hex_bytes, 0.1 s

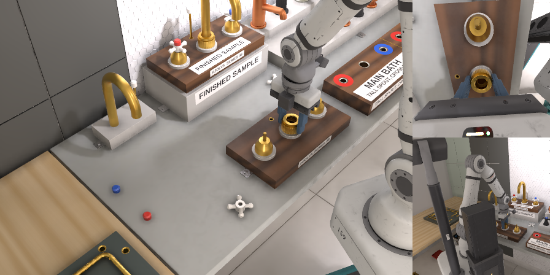R 188 837 865, 1 100 0, 72 -1 -69, 46. Base. Camera 894, -2 71 70, 100 3 0

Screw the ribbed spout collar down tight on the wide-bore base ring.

8008008008007FD978AB9800800800
